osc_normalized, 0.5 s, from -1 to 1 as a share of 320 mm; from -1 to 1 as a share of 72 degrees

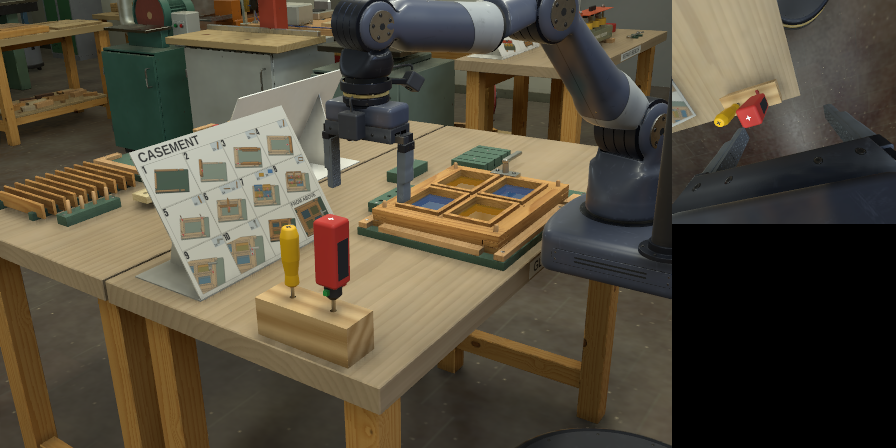R 250 590 292, 1 1 -100, -100 0 -1, 110. Base. Camera -336 1410 642, 57 -73 -38, -80 -60 -4

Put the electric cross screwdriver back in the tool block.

done
